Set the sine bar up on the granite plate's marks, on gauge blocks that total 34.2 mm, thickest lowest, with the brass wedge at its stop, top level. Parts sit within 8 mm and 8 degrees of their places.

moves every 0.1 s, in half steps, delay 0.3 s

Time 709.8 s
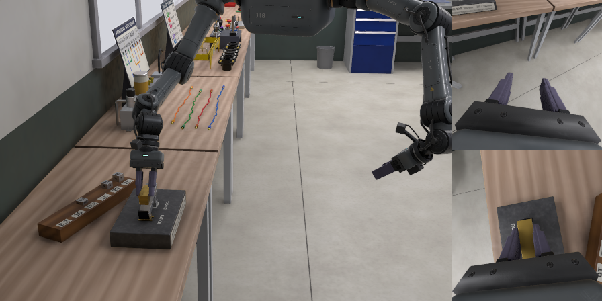C522 R438691623496587450400500509027e457618734 L614673629441564550565500576056e647566656

R500508497
R498516494
R500518493
R498516497
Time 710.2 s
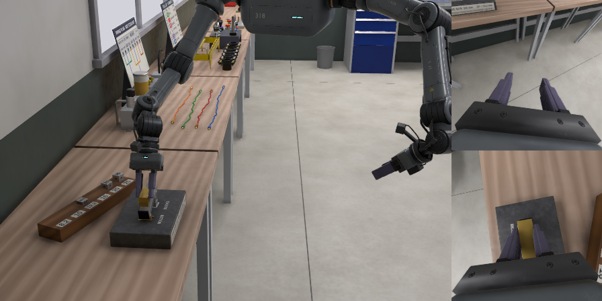C522 R438691623495587450400500509027e457618734 L614673629441564550565500576056e647566656

R498510497e496490491
R499508496500500500524e493488490
hold
hold
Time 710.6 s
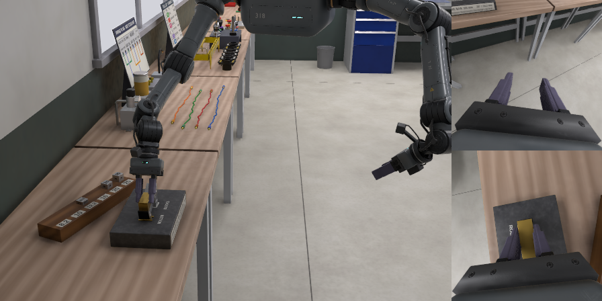C522 R438696622495587450400500509027e457617731 L614673629441564550565500576056e647566656

hold
hold
hold
hold
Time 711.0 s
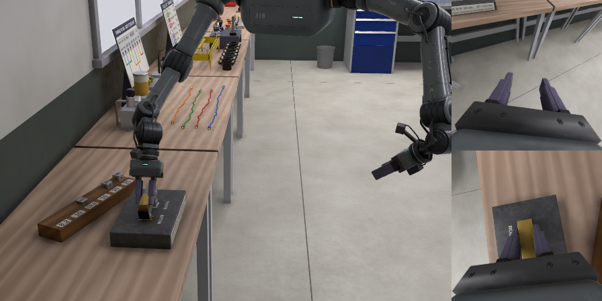C522 R438697622495586450400500509028e456615730 L614673629441564550565500576056e647566656

hold
hold
R501488504
R499470508500500500528
R500446517
